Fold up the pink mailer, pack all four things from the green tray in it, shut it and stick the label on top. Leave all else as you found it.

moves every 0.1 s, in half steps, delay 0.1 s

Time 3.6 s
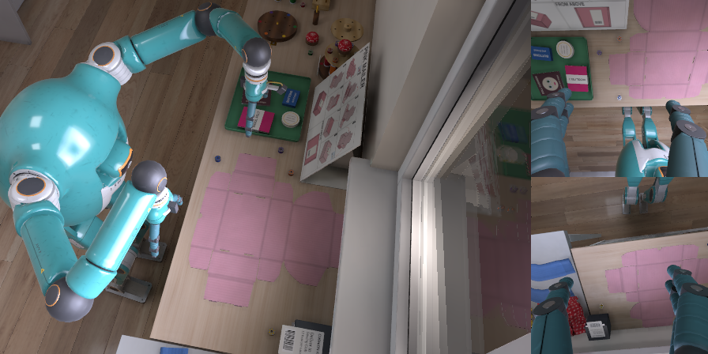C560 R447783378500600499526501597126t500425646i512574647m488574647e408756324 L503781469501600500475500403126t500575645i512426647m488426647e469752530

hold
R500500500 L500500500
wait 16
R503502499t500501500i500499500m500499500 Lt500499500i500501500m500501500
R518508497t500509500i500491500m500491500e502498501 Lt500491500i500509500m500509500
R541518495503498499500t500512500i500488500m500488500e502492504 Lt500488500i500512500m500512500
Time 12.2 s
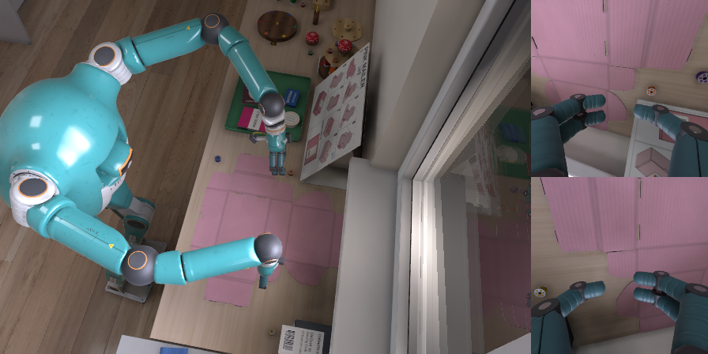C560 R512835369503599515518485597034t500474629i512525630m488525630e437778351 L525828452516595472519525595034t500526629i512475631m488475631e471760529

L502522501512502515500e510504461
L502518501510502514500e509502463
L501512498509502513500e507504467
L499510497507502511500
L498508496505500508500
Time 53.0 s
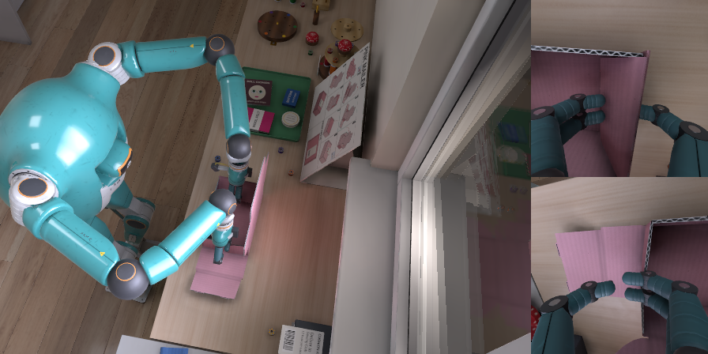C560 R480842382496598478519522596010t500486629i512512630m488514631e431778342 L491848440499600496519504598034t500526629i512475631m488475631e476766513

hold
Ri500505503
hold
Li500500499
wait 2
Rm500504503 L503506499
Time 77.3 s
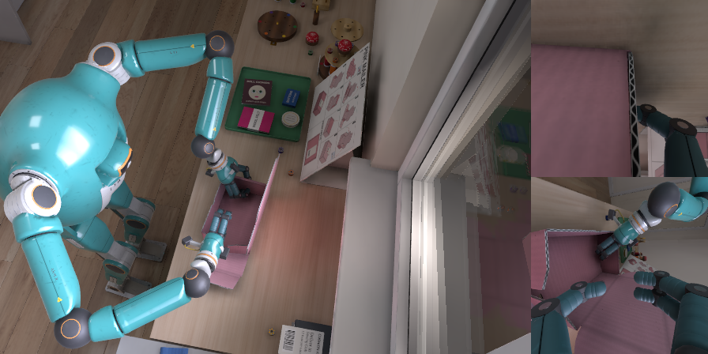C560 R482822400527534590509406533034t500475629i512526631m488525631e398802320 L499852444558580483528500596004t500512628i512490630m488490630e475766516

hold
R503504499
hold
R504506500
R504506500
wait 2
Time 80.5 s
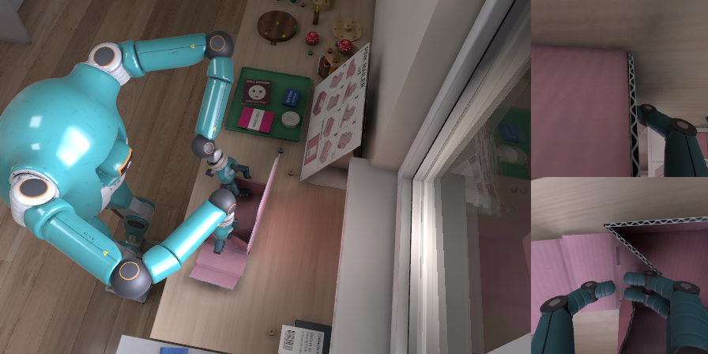C560 R481846395499600496529504596010t500486629i512513630m488513631e432780343 L499852444558580483528500596004t500512628i512490630m488490630e475766516

R500460486511498497500
R497466479511500497500
R494478475510500499500
R497490482506500499500
hold
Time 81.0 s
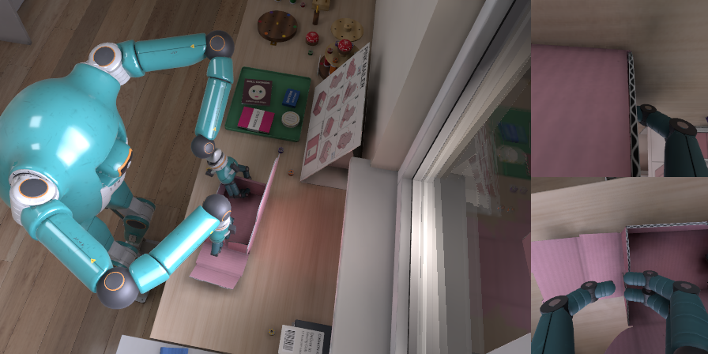C560 R479837390502600505529495596010t500486629i512513630m488513631e426776336 L499852444558580483528500596004t500512628i512490630m488490630e475766516

hold
hold
hold
hold
R498500480503500499500t500491501i500508500m500509500
R493498455508500498500t500488500i500512500m500512500
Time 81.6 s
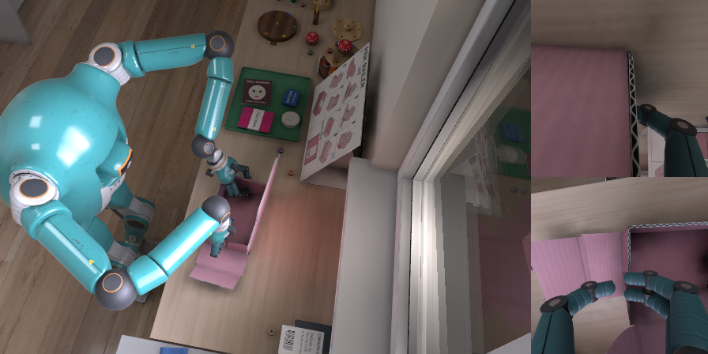C560 R479837390502600505529495596010t500486629i512513630m488513631e426776335 L499852444558580483528500596004t500512628i512490630m488490630e475766516

R484494421514500497500t500489500
R478494396517500496500i500506500e414490434
R478502396518500495500t500498501e414490441
R483512414518500495500t500499500
R489538443517500496500
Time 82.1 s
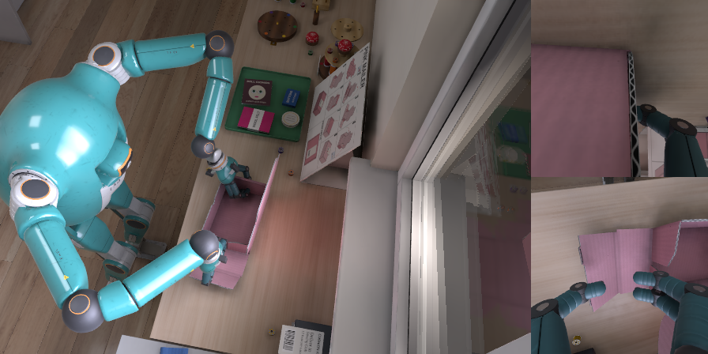C560 R475836369506598517528482594034t500474629i512525630m488525631e408774321 L499852444558579483528500596004t500512628i512490630m488490630e475766516

R496554472515500495500
R503552502515500495500
R509530523517500496500
R513502532520500494500
R512478534527500491500
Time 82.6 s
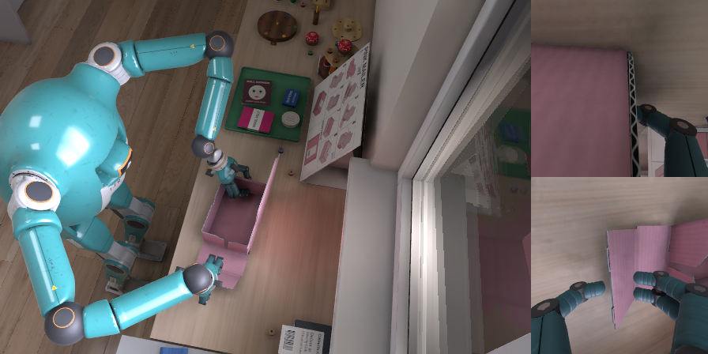C560 R473846364509594532527467590034t500474629i512525630m488525631e401781317 L499852444558580483528500596004t500512628i512490630m488490630e475766516

R514452535534500491500
R514440537537500490500
R516436543541500488500e487502494
R516442550541500488500
R519450559544500487500t500501500
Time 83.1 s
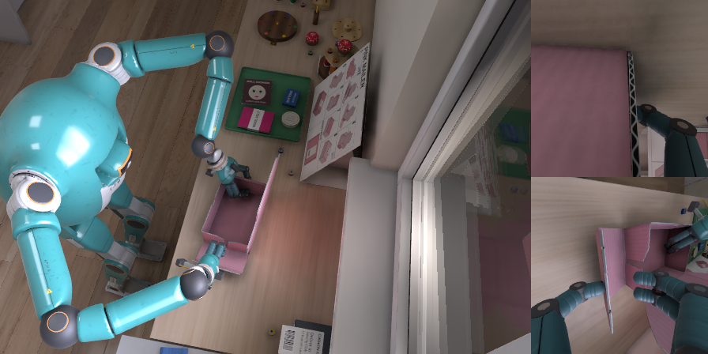C560 R477834376518579559522439576035t500473629i512525630m488525631e397782316 L499852444558580483528501596004t500512628i512490630m488490630e475766516

R521460565545500488500
R522472566545500488500
R523484569545500488500
R519494559538500488500e510560518
R516502543527500491500e507546516
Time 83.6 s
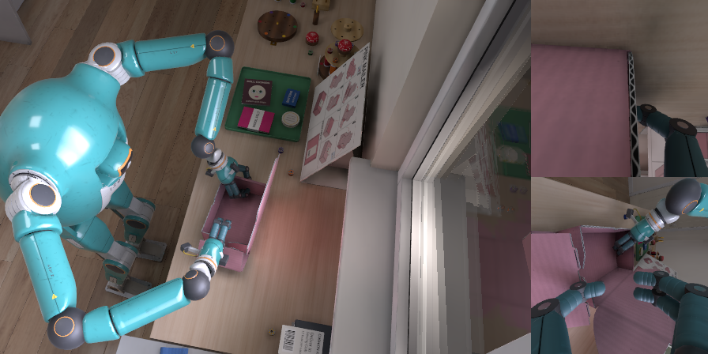C560 R482823394525547585513411545034t500474629i512525630m488525631e398794318 L499852444558580483528500596004t500512628i512490630m488490630e475766516

R512502522515502495500
R506504506
R502502501502500501500
hold
R502502497499500502500
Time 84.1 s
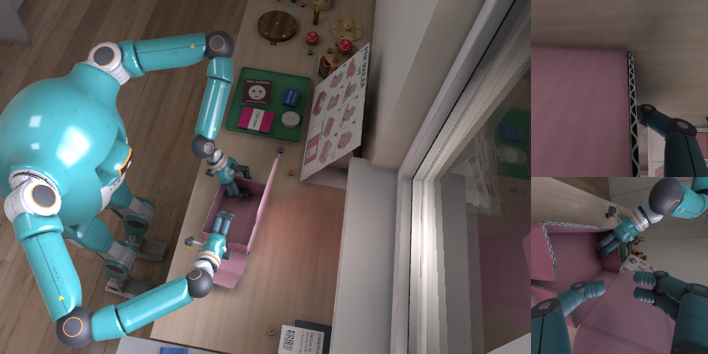C560 R484822400527534590510406533034t500474629i512525630m488525631e399800320 L499852444558580483528500596004t500512628i512490630m488490630e475766516

R497504482489500503500
R490508463475500506500
R483512440459498512500
R480514423450500516500
R478518415444500517500
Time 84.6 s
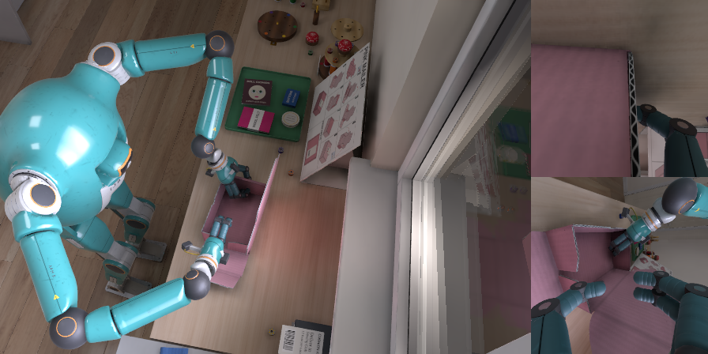C560 R481824392525550583514414548034t500474629i512525630m488525631e398792317 L499852444558580483528500596004t500512628i512490630m488490630e475766516

R476526414444500517500e495432492
R477534412444500517500
R478542418447500516500
R484554435458500514500
R491566459473500509500
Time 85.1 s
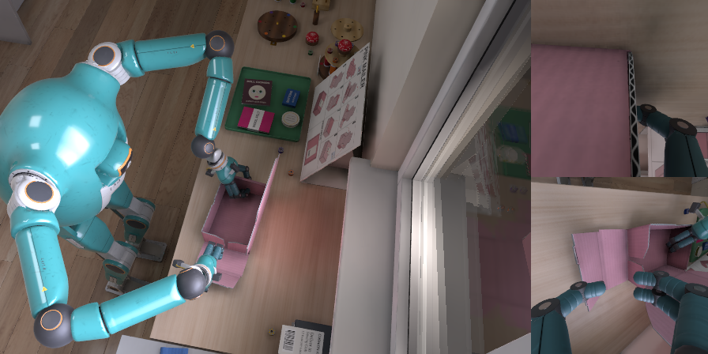C560 R474832368515587547525450583034t500474629i512525630m488525631e396777315 L499852444558580483528500596004t500512628i512490630m488490630e475766516

R499572483488500504500
R504570500
R509550523
R513528539506500499500
R516504543509500496500e516506508
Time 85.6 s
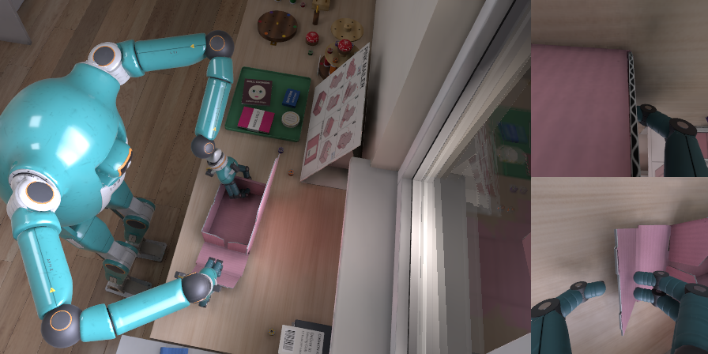C560 R473849364511592537527462588034t500474629i512525630m488525631e399783317 L499852444558580483528500596004t500512628i512490630m488490630e475766516

R513488539512500496500
R512466534518500495500
R509450527526500493500
R510442525531500491500
R511446528531500491500
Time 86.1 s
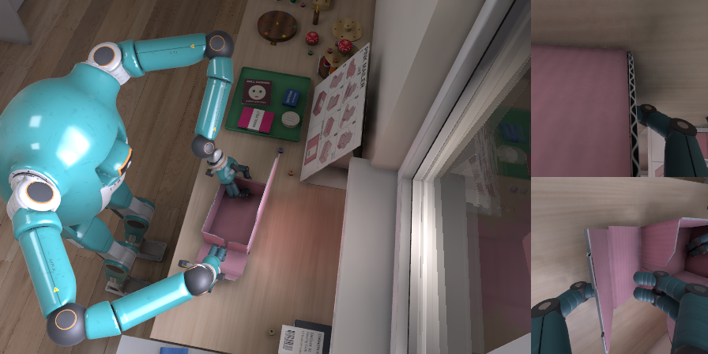C560 R476843374515585550524448582034t500474630i512525630m488525631e400783317 L499852444558580483528500596004t500512628i512490630m488490630e475766516

R511454528526500493500
R509466523520500494500
R508480514514500497500
hold
hold
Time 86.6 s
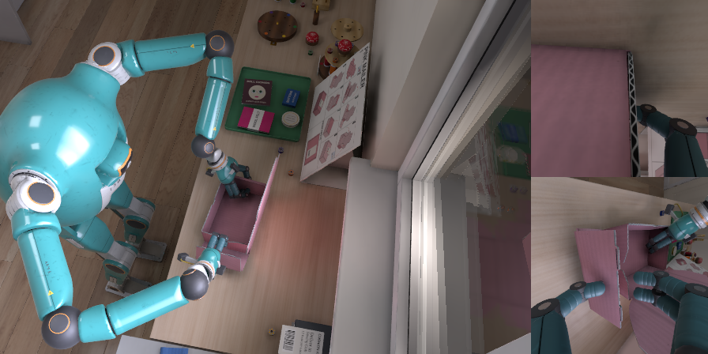C560 R478831381520572567521430569034t500473630i512525630m488525631e397785316 L499852444558580482528501596004t500512628i512490630m488490630e475766516

hold
R499514487511500497500t500493500i500507500m500507500
R495526473523500493500t500491500
R495534471524500492500t500491500e469534492
R497534482521500492500t500494500e481534497
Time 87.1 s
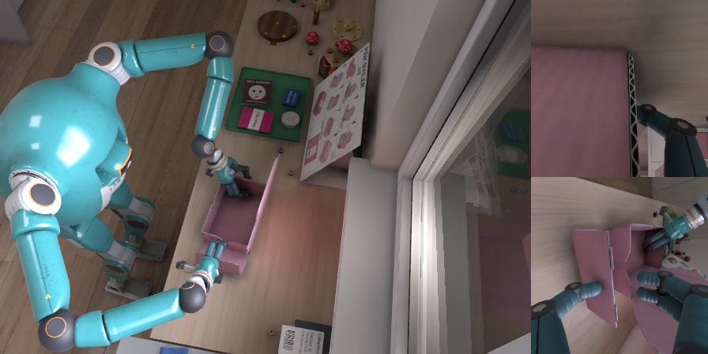C560 R477835378522564574518423561046t500467629i512530631m488530631e394789315 L499852444558580483528500596004t500512628i512490630m488490630e475766516

R502536494519500496500e489538503
R505536503517500496500
R507530511t500501500
R507528519t500502500
R510516525496500502500t500503501
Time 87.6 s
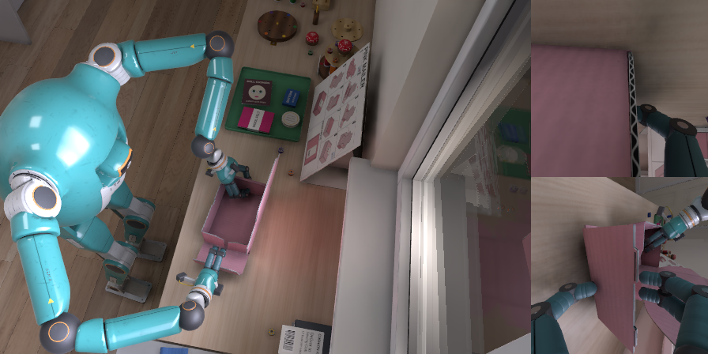C560 R477843378525553581515415551052t500463629i512532631m488532631e392798316 L499852444558580483528500596004t500512628i512490630m488490630e475766516

R510508532492500502500t500503501
R511496535488500504500t500503502
R509494539487498506500
R508498533t500501505
R506506525499500502500t500499507
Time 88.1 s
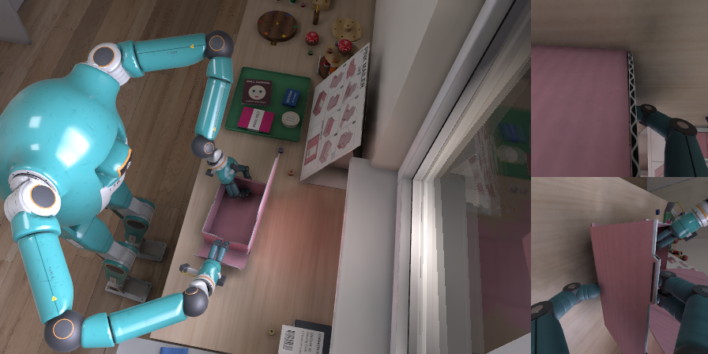C560 R479842382523562575517421559046t500469625i512532631m488532631e395795317 L499852445558580483528500596005t500512629i512490630m488490630e475766517

hold
Rt500496508
hold
hold
Rt500494508
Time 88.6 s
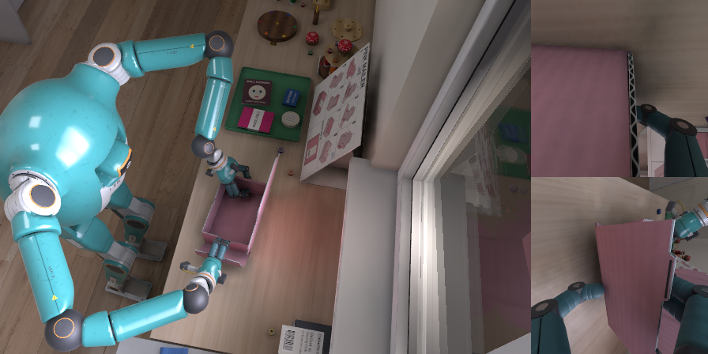C560 R479842382523563574518422560042t500473625i512532631m488532631e396794317 L499852445558580483528500596004t500512629i512490630m488490630e475766517

R503508518506498499500t500493508
R501500517
R503496518508500498500t500492508
R503494521511500497500
R505496522511500497500t500493506
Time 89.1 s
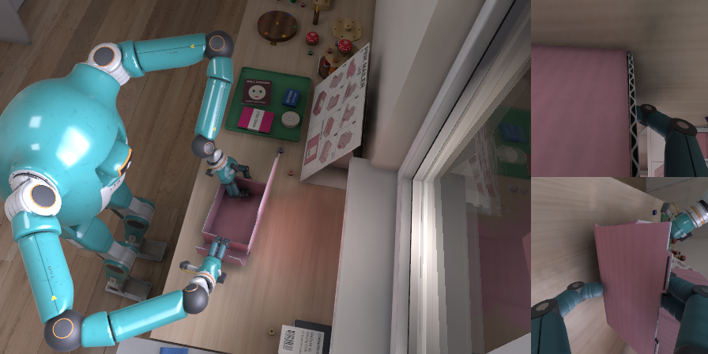C560 R479839382524560576517420558044t500471628i512532631m488532631e396794317 L499852445558580483528500596004t500512628i512490630m488490630e475766517

R505496527510500499500t500492506
R505498529e508504505
R507500530e513502506
R507504530502498501500t500491505e515502507
R505508529t500490505
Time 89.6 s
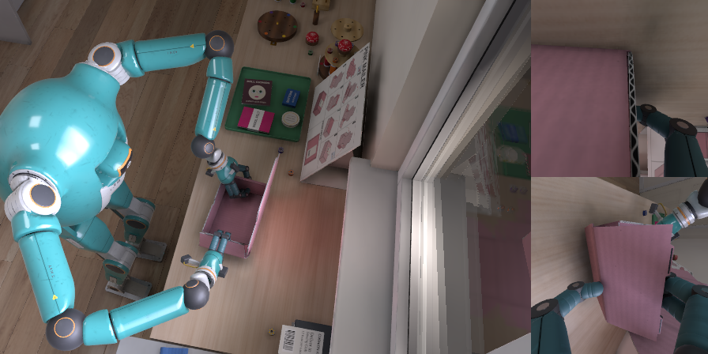C560 R481835387525557579516418554043t500472628i512532631m488532631e397794317 L499852445558580483528500596004t500512629i512490630m488490630e475766516

R506510528498500503500t500489505
R509500520
R507498511497500501500
Rt500502500
Rt500503499
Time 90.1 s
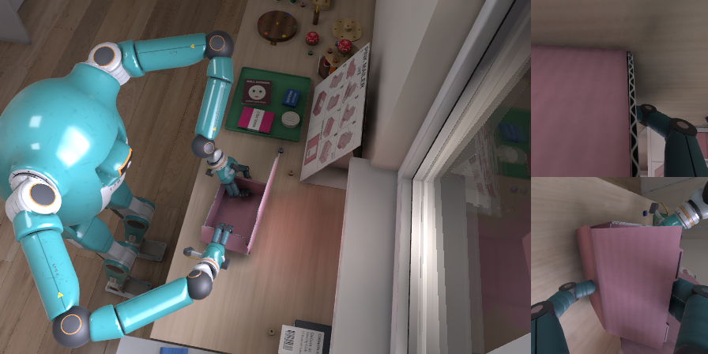C560 R482836392523559578517419556055t500460633i512532631m488532631e400793319 L499852445558580483528500596004t500512628i512490630m488490630e475766516

R502502501t500504499
Rt500505498
R503502502497500501500t500502506i500509512m500509512
R504500505494500501500t500489516i500516516m500516516
R503498507493500503500t500476515i500521513m500521513
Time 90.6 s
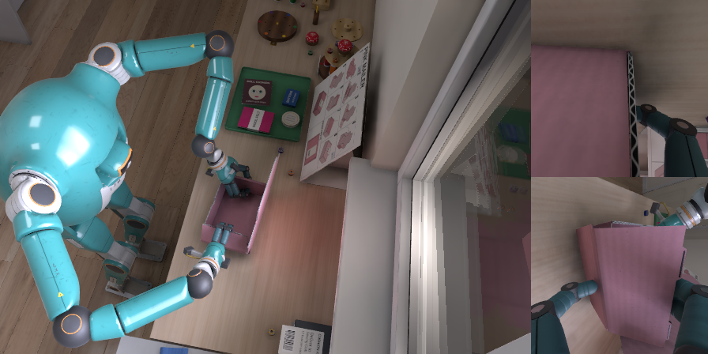C560 R482836392523560576517420558064t500460639i512541641m488541641e401792319 L499852445558580483528501596004t500512629i512490630m488490630e475766517

R505498508491500504500t500476509
R505496508492500502500t500484501i500508501m500508501
R505494508494500501500
R505494508496500502500t500499498i500502500
R505492508t500502498
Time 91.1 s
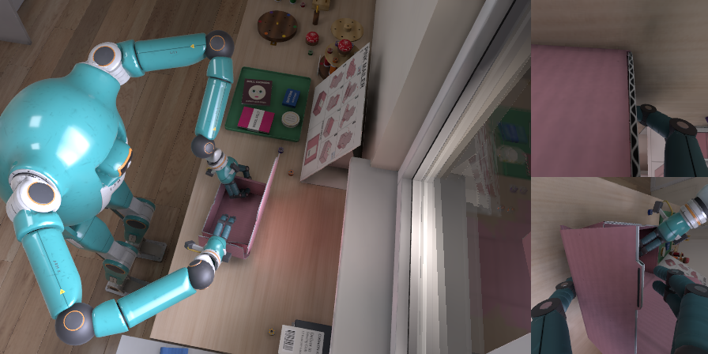C560 R482834394522565572518424563105t500433647i512555646m488555646e403790319 L499852445558580483528500596004t500512628i512490630m488490630e475766516

R504490505502500501500t500505499
R503490502503500499500t500509499
R502490501506500499500t500511500
R503490499508500498500t500510500
R501490498512500496500t500509500
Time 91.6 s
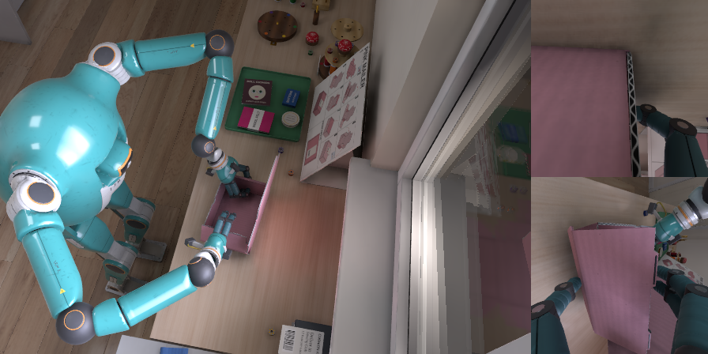C560 R482831395522563574518422560099t500440645i512556646m488555646e403789319 L499852445558580482529501596004t500512628i512490630m488490630e475766517

R502492497515500495500t500508500
R502494497517500496500
R502494497519500496500t500506501
R500492496518500495500
R500494496515500495500t500504501e488514497
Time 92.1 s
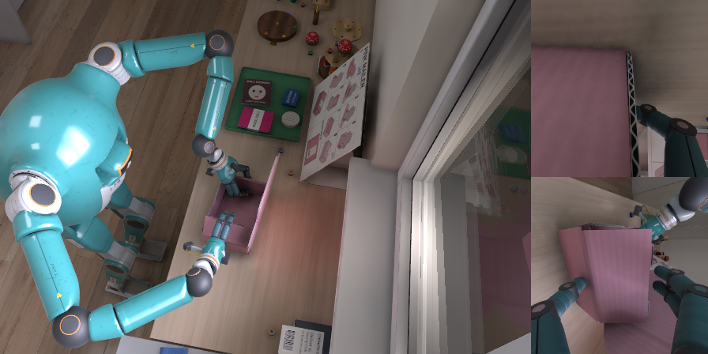C560 R482829394525551582515414549093t500445645i512556646m488555646e400794319 L499852445558580482528501596004t500512628i512490630m488490630e475766517

R502496497511500497500
R504500498506500499500t500502501
R503502499503500499500t500501501
R502502501
Rt500500501
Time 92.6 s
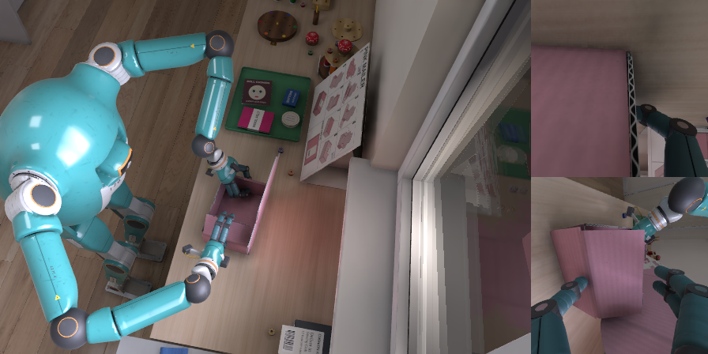C560 R482828394526545585513411543093t500446646i512556646m488555646e398796318 L499852445558580482528501596004t500512628i512490630m488490630e475766517

R504502498506500499500t500499500i500491500m500491500
R504502493514500497500i500487499m500487499
R504506490520498494500i500487497m500487496
R501508491520498494500i500487490m500487490
R502508494515500495500i500486486m500487486
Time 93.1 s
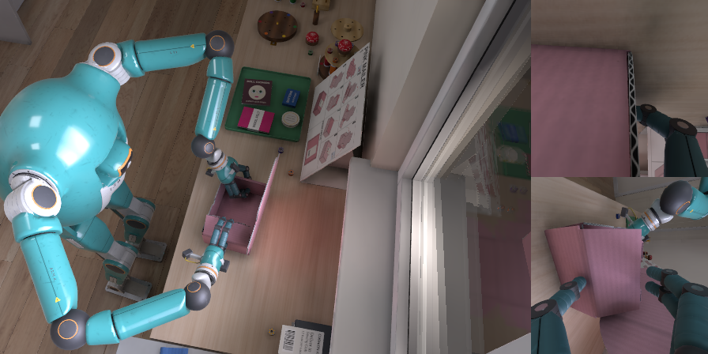C560 R482828393526535590510406534082t500444646i512543644m488542644e396800319 L499852445558580483528500596004t500512628i512490630m488490630e475766516

R502508494509500496500i500488488m500489489
R503510499i500490493m500490493
R503510502496500502500t500508500i500501501m500501501e500510504
R505510508490500505500t500516499i500499498m500498498
R506510513482500505500t500520499i500497497m500497497
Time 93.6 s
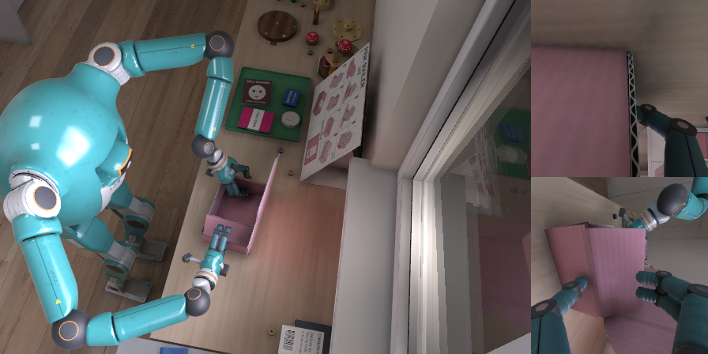C560 R482830392527532591509405531065t500448646i512529632m488529632e395806320 L499852445558580483528500596004t500512628i512490630m488490630e475766516

R507512516477500507500t500517499i500495496m500495496
R507512516473500509500
R507514519470500510500
R506518520468500510500
R505520522466500509500
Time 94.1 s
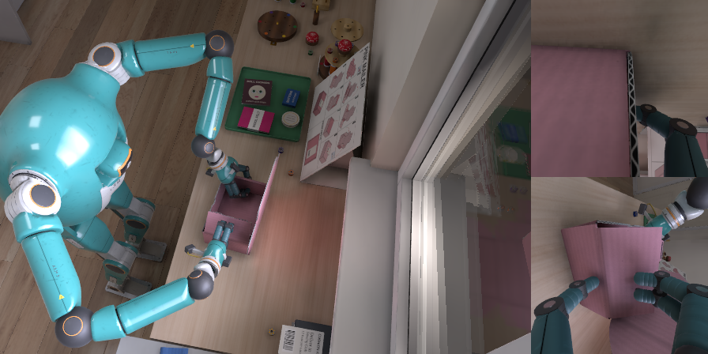C560 R483833394524555580516417553045t500463644i512525628m488525628e400797320 L499852445558580483528501596005t500512628i512490630m488490630e475766517

R507522523465498511500t500498501i500502501m500502501
R505524522466498512500t500494502i500504502m500504502
R504526519466500512500
R504526512465500511500t500500499i500496501m500496501e543468522
R503524507465500511500t500507492i500493500m500493500e542468527
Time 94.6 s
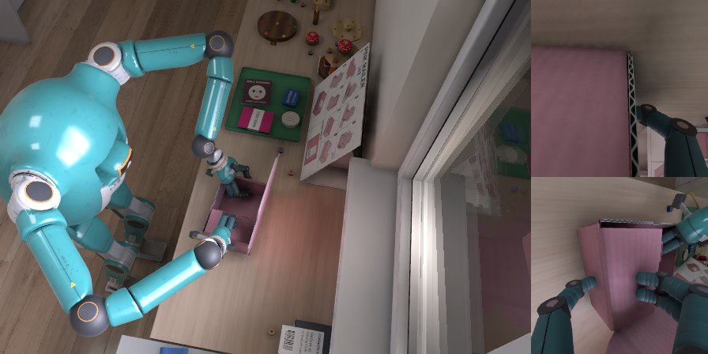C560 R484839397517580557523440577052t500458646i512528630m488527630e410787324 L499852445558580483528500596004t500512628i512490630m488490630e475766516

R502524501465500511500e543474529
R501524498462500512500t500506492i500494499m500494499
R501530498462500512500t500503495i500495499m500495499
R503526499462500512500t500502496i500496500m500496500
R503528499462500512500t500502497
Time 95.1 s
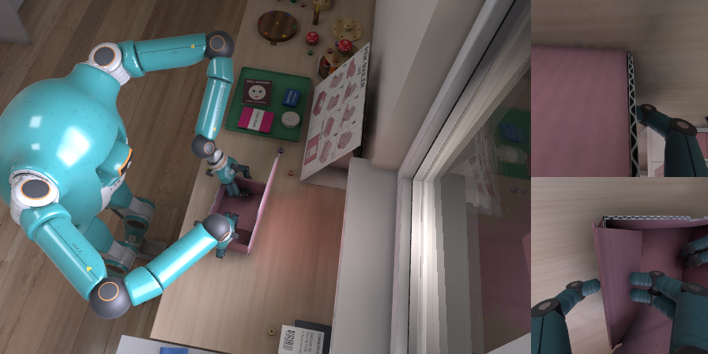C560 R483845397508596527527472592036t500467635i512520629m488520629e422781332 L499852445558580483528500596004t500512628i512490630m488490630e475766516

R502528501465500511500t500502497i500498500m500497500
R502524501471500508500i500498500
R503516499482500505500i500498500m500498500
Rt500500499
hold
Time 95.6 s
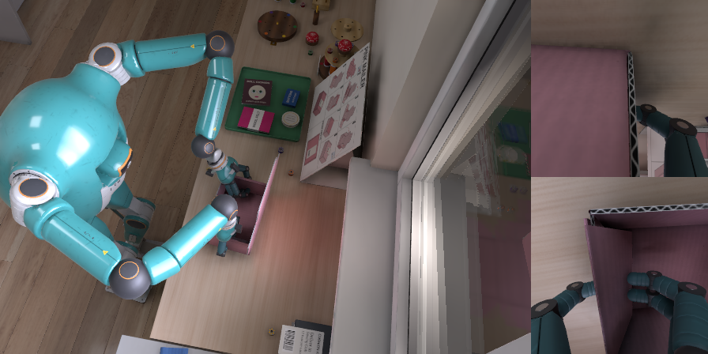C560 R483850396501600503528497596031t500469632i512517629m488517629e432779343 L499852445558580483528500596004t500512628i512490630m488490630e475766516

Rt500500499i500499500m500499500 L503502499500500500500
hold
hold
hold
Rm500498500
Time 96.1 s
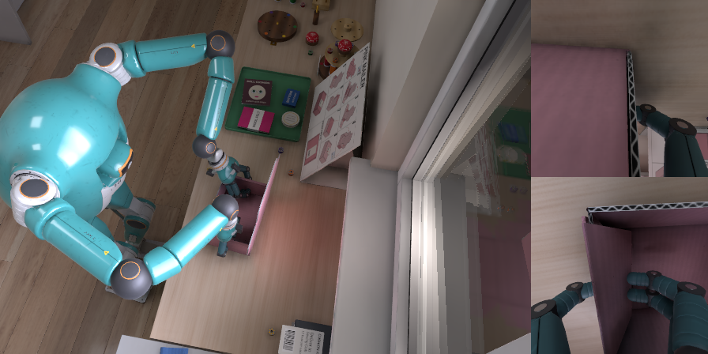C560 R484850396501600503528497596031t500469631i512517630m488517630e432779343 L499852444557580483528501596004t500511629i512490630m488490630e475766517

R500502500t500503499i500508501m500507501
R498500499502500501500t500505498i500510501m500510501 L501512503500500496500
R497498501504500500500i500508501m500511501 L500520504498500492500
R497504501500500500500i500503500m500508500 L498524506498498492500
R501510503492500502500t500502500m500503500
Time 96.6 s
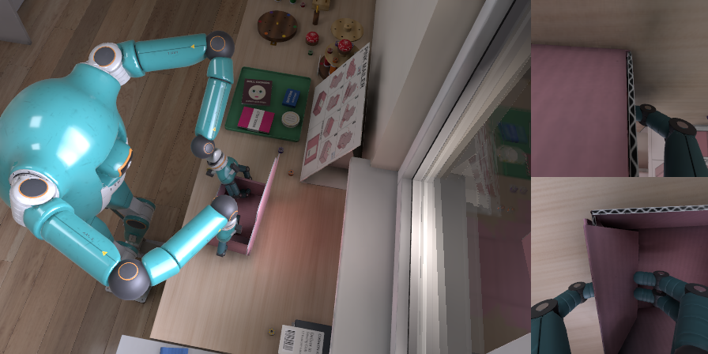C560 R483849396501600504528496596036t500473630i512526631m488526631e431779342 L499852444559578482528501596004t500511629i512490630m488490630e475766517

R502510504m500498500 L498526506500500496500
R503506502496500502500
Rt500502500
R502502501
Rm500499500
R503504499499500494500t500502499i500499500
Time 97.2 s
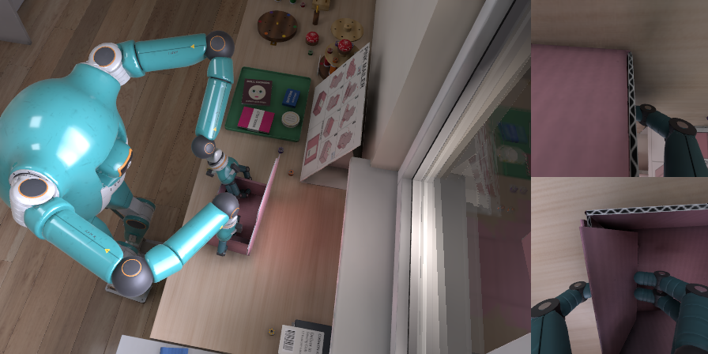C560 R483851396500600500528500596036t500473630i512526630m488526631e433779344 L499852444558579482528501596004t500511629i512490630m488490630e475766517

R505510496496500491500
R507512493497500489500
R508512491497500489500t500502500
R506512490496500491500
R505510492498500492500t500500501i500498500
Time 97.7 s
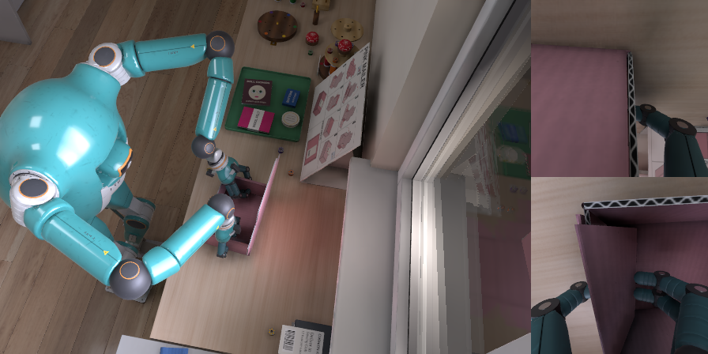C560 R484852395507600498528500596034t500475629i512526630m488525631e431779342 L499852444558579482528501596004t500511629i512490630m488490630e475766517

R504508490496502491500t500499500
R505506489496502488500
R504504490495500485500t500499500
R502502489493500484500
R501500491493502481500
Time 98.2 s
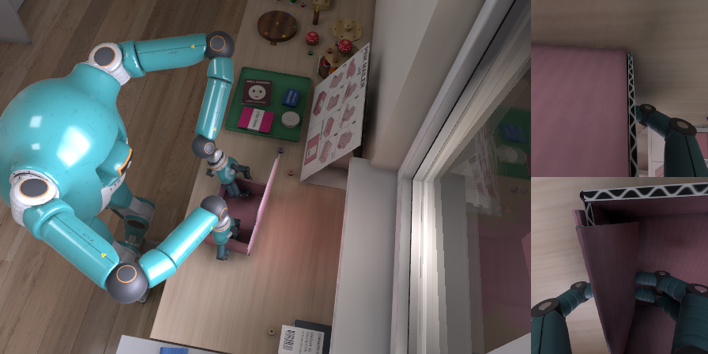C560 R485853394519598495528500596035t500474629i512526631m488526631e429779340 L499852444558579482528501596004t500511629i512490630m488490630e475766517

R501498491494502480500
R503498492493500477500i500496500m500498499
R503498492490500475500
R503500492491502473500i500494499
R503502492491502473500m500498500
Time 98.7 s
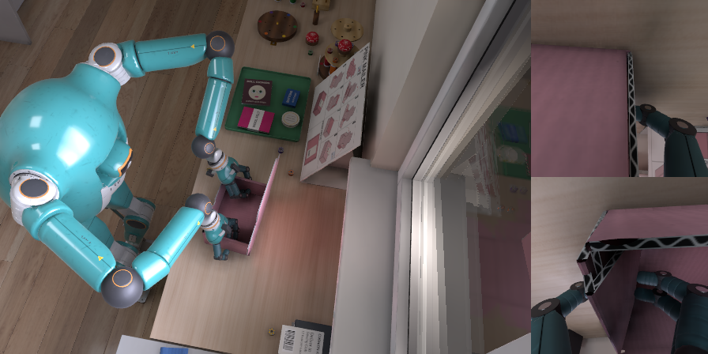C560 R485852393537592489528500596036t500474629i512528632m488526631e428779337 L499852444558579482528501596004t500511629i512490630m488490630e475766517

R503504492490502475500i500493499m500498500e496506495
R503504492492502476500i500493498
R503508492494500480500i500493498
R503512492493500484500i500492498m500501500
R503512492495502490500m500501500
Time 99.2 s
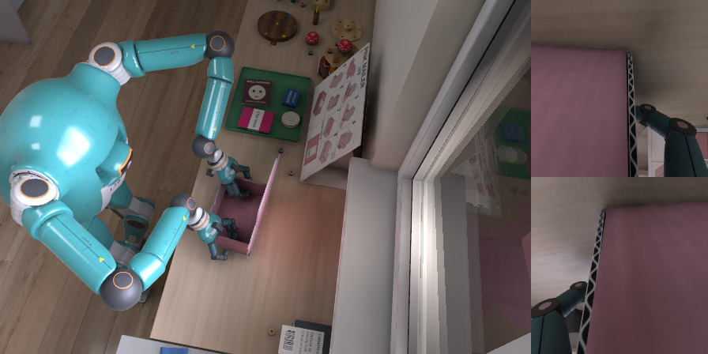C560 R486852393557581484528500596034t500474629i512527631m488524630e427782337 L499852444558579482528501596004t500511629i512490630m488490630e475766516

R501516491497502493500
R500518493i500493499
R500518493498500496500
hold
Ri500495499
